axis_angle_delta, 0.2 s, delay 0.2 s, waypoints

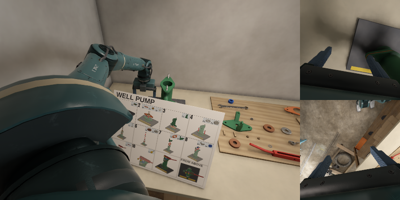R 356 -382 429, 0 0 -100, 0 100 0, 110. L 437 624 77, -1 0 -100, 70 -71 -1, 100. Base. Head 54 40. Camera 78 69 616, 45 62 -64, 81 -58 0

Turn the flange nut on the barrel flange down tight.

right position: 0.0 0.0 -0.1
left position: 1.3 0.0 0.0; rotation: -0.07 -0.91 0.40 0.7; gripper: 10.0
base: 0.0 0.0 0.0
head: -0.1 0.0
